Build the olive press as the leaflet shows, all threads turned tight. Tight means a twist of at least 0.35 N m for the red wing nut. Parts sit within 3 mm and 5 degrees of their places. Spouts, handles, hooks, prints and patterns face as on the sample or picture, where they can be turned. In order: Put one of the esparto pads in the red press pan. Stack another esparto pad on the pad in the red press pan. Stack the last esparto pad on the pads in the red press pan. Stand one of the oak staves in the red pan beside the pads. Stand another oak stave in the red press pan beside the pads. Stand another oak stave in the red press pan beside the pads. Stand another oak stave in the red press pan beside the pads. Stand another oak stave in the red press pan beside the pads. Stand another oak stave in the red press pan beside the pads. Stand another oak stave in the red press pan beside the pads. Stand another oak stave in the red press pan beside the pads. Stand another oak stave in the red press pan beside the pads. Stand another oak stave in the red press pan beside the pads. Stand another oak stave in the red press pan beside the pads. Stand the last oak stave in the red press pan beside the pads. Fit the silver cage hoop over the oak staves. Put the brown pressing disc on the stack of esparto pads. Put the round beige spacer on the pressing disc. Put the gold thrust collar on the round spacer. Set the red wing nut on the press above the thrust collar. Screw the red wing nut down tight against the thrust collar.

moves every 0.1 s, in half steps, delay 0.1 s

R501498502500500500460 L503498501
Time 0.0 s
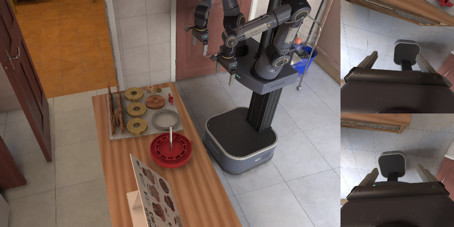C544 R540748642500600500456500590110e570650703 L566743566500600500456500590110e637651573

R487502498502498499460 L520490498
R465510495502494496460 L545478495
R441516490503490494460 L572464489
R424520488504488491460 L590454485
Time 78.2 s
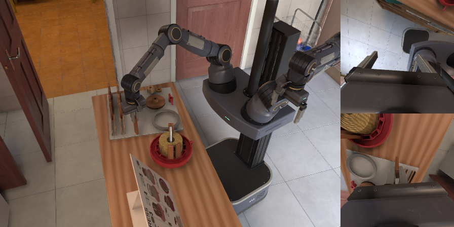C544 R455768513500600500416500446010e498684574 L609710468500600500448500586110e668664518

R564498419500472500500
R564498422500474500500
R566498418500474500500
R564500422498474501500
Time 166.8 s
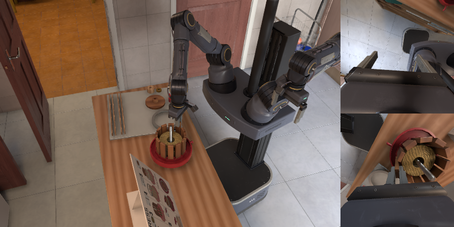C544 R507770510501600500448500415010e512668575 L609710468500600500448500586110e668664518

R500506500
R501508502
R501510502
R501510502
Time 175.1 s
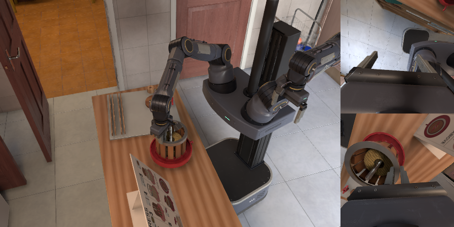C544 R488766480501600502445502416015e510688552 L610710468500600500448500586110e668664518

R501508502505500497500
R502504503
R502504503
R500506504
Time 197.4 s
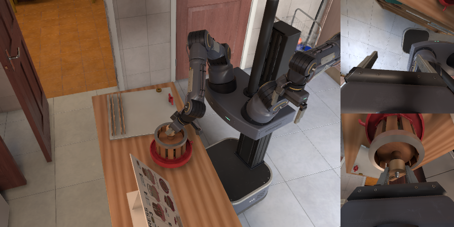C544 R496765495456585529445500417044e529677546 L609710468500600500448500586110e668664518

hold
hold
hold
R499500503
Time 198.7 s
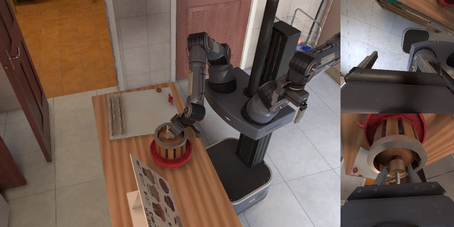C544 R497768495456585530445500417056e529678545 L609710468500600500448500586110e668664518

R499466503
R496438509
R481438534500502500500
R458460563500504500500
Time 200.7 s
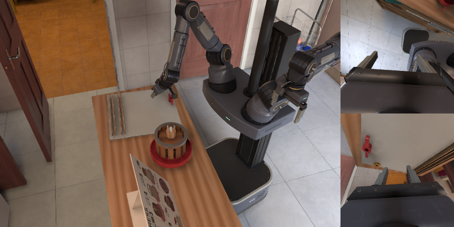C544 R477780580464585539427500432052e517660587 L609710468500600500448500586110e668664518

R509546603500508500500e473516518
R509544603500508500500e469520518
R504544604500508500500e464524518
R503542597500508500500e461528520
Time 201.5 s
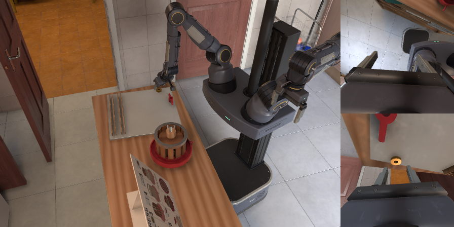C544 R479797618468585542420500440052e504669596 L609710468500600500448500586110e668664518

R500498500500500500500
hold
hold
hold
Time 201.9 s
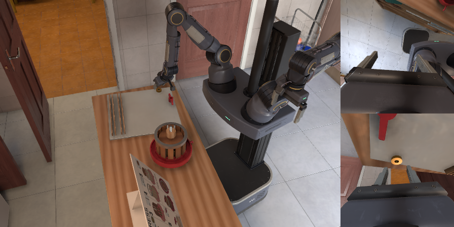C544 R479797618468585542420500440052e504669596 L609710468500600500448500586110e668664518

hold
R502500499
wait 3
R500514500
R503526501
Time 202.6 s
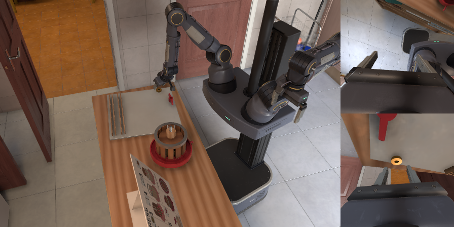C544 R479797618468585542420500440052e504669596 L609710468500600500448500586110e668664518

R503530501
R503526501
R501516502
R500508500
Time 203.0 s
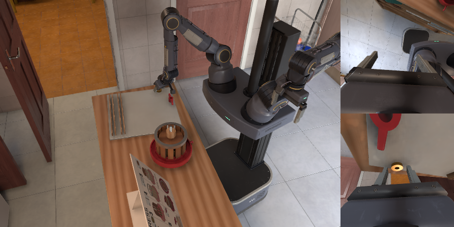C544 R479803618468585543420500440052e499675595 L609710468500600500448500586110e668664518

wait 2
R503500501500500500460
R503500501500500500460
R501498502500500500460
hold
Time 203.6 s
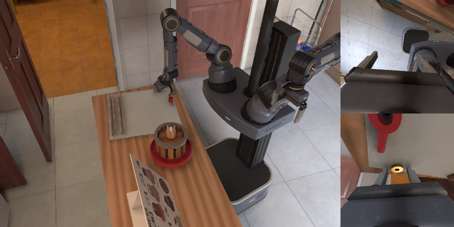C544 R479804618468585542420500440052e498676595 L609710468500600500448500586110e668664518

R500500500500500500461
hold
hold
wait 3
R501472495
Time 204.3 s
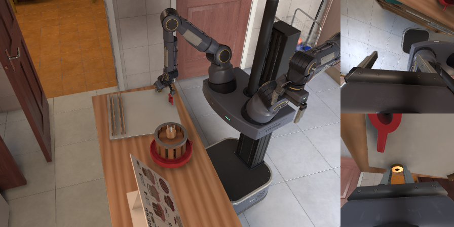C544 R479804618468585543420500440031e498676595 L609710468500600500448500586110e668664518

R504446484
R510438453
R515446422
R516452403
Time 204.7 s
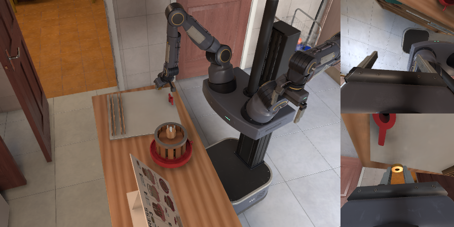C544 R480795614468585542420500440031e506668594 L609710468500600500448500586110e668664518

R516458403
R517460400
R518462402
R516460403
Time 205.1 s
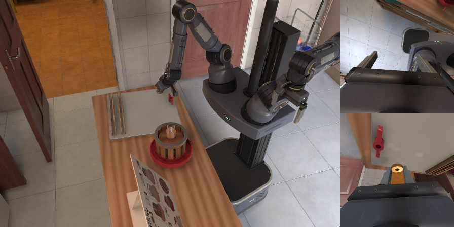C544 R483785592468585543420500440031e515662588 L609710468500600500448500586110e668664518

R515460401
R516460403
R517460400
R516460403
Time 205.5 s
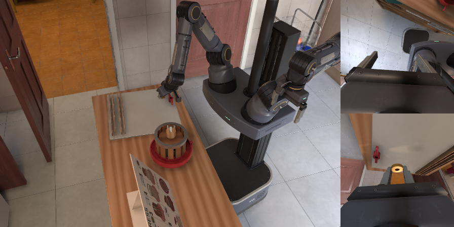C544 R486777571468585543420500440031e519660583 L609710468500600500448500586110e668664518

R514460404
R516458403
R517458400
R516460403
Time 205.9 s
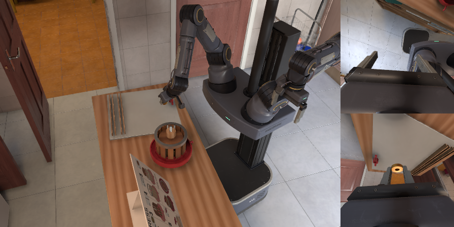C544 R489768549468585543420500440031e522661575 L609710468500600500448500586110e668664518

R514460404
R516460403
R517460400
R516460403
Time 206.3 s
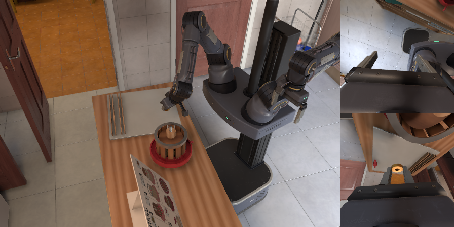C544 R493760528468585543420500440031e525664565 L609710468500600500448500586110e668664518

R515460406
R515464406
R514472409
R513496426
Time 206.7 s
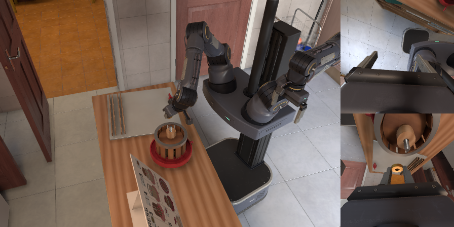C544 R496751507468585543420500440031e528671553 L609710468500600500448500586110e668664518

R507518452
R502518480
R500506496
hold
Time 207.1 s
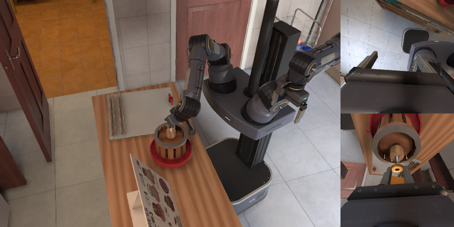C544 R498753495468585543420500440031e530680543 L609710467500600500448500586110e668664518

hold
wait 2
R500498504
R501498506
hold
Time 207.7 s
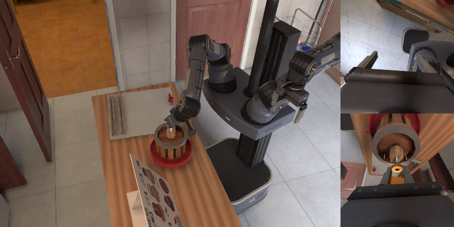C544 R497753495468585543420500440031e530680543 L609710468500600500448500586110e668664518

hold
R499498503
hold
R501510502
R501532502
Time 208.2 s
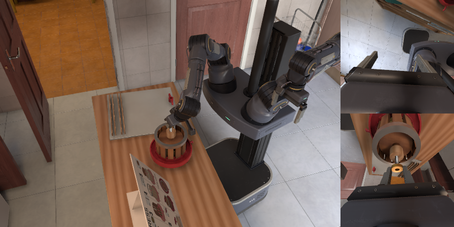C544 R497753495468585543420500440031e530679544 L609710468500600500448500586110e668664518

R501544502
R501538502
R501524502500500500512
R501510502
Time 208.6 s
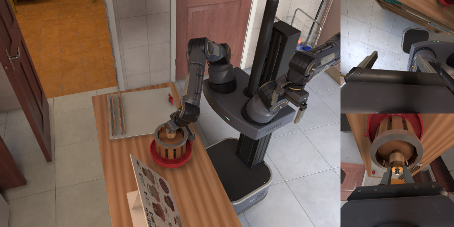C544 R497761495468585543420500440031e529682542 L609710468500600500448500586110e668664518

R501500502
hold
hold
hold
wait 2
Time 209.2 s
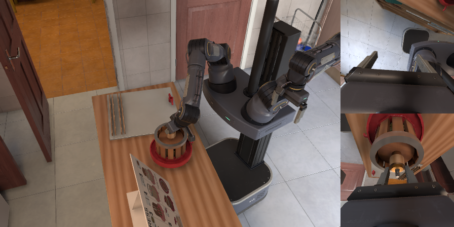C544 R498762495468585543420500440043e529683541 L609710468500600500448500586110e668664518

R498470508
R491444517497502499500
R472452548493506495500
R454480580489510493500
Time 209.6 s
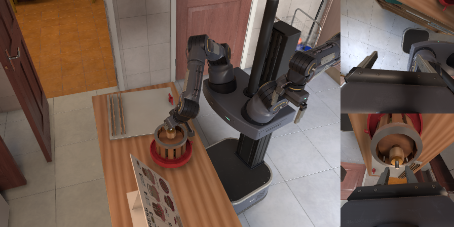C544 R496755497469585542419500441043e529680544 L610710468500600500448500586110e668664518

R445500596488512491500
R453508599488512491500
R467518600486512492500
R483528602486514492504
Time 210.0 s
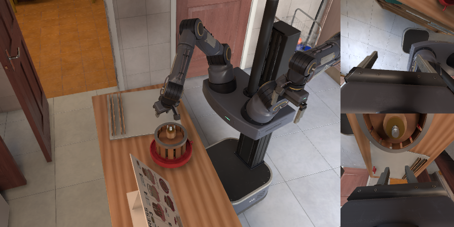C544 R486756517478591536415500448043e521670561 L609710468500600500448500586110e668664518

R497536603486514492500
R504542604486512492500
R513544599486512492500
R519548597486512492500
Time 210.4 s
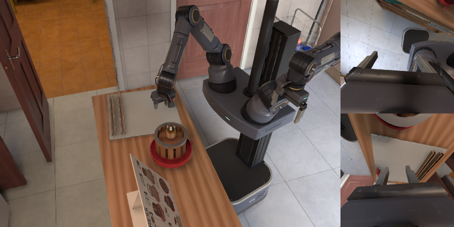C544 R485764539486595528410500456047e518662578 L609710468500600500448500586110e668664518

R523550595485512495500
R524552594485512495500
R525552596485512495500
R524550594485512495500
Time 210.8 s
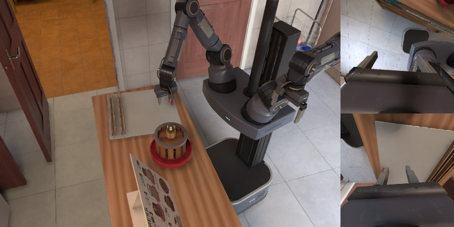C544 R490776559493598518407500464047e517659592 L609710468500600500448500586110e668664518

R524550594485512495500
R524552594486512496500
R523552595486512496500
R520548590486512496500
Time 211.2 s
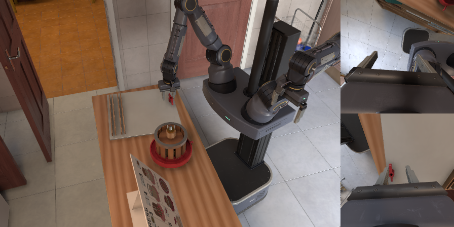C544 R495787579497600508404500473047e517659603 L609710468500600500448500586110e668664518

R513536575489510497500
R507526561492506498500
R502514531
R500504512
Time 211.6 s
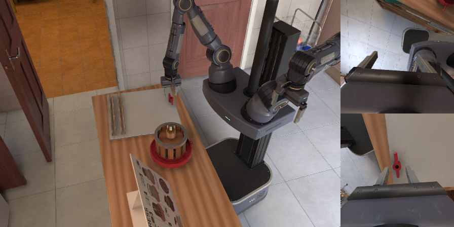C544 R498794594500600500402500479047e514661612 L609710468500600500448500586110e668664518

R500498500500500500500
R500498500
hold
hold
hold
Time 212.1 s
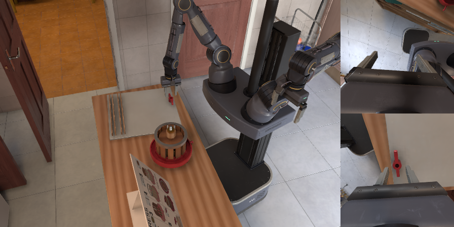C544 R498794594500600500402500479047e513662613 L609710468500600500448500586110e668664518

R502500499
R501500497
hold
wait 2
R501518502
